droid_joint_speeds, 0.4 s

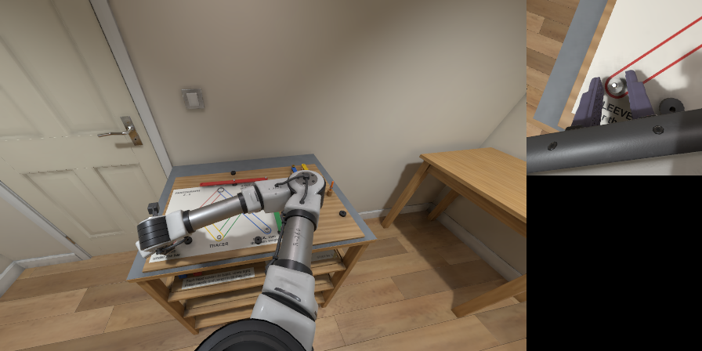R joints 34 93 -95 136 -125 73 75, 627 254 837, 47 31 -83, 55 -83 0, 28. Torso joints 563. Base. Camera 255 -14 1367, 77 -13 -62, -16 -99 0

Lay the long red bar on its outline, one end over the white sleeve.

[0.07, 0.06, 0.34, -0.34, 0.63, 0.24, 0.19, 0.66, 0.000, 0.000, 0.000, 0.000]
